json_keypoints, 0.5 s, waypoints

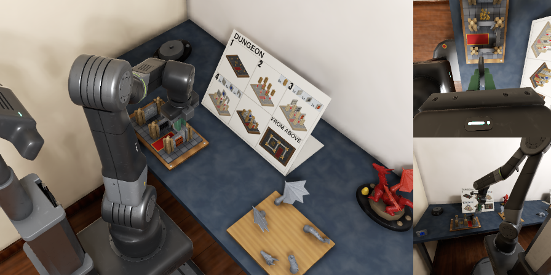R 343 139 171, 2 10 -99, 100 5 3, 10. Base. Camera -191 -606 1271, 40 47 -79, 75 -66 -1
{"arm": {"points": [340.8, 127.0, 290.3, 328.5, 138.6, 170.5, 358.5, 140.0, 171.4]}, "base": [0.0, 0.0, 0.000]}

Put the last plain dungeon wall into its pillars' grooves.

{"arm": {"points": [321.1, 282.1, 252.2, 311.9, 298.9, 133.3, 331.9, 298.7, 133.4]}, "base": [0.1, -0.1, 0.000]}
